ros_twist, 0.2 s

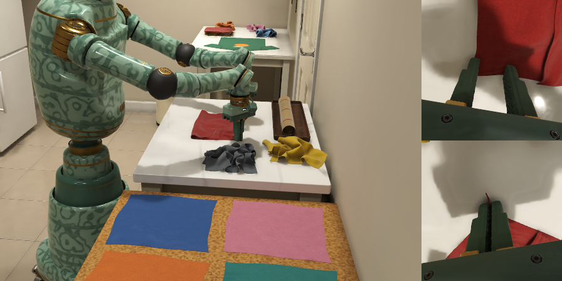R 590 -125 844, 1 0 -100, -71 -71 -1, 3. L 590 98 855, 0 1 -100, -98 20 0, 30. Base. Camera 630 -1650 1461, -8 92 -38, 100 9 2

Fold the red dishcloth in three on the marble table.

right_twist: {linear: {x: 0.000, y: 0.000, z: 0.000}, angular: {x: 0.00, y: 0.00, z: 0.00}}
right_gripper: {position: 0.006}
left_twist: {linear: {x: 0.001, y: -0.001, z: -0.018}, angular: {x: 0.00, y: 0.00, z: 0.47}}
left_gripper: {position: 0.030}
cmd_vel: {linear: {x: 0.000, y: 0.000}, angular: {z: 0.00}}
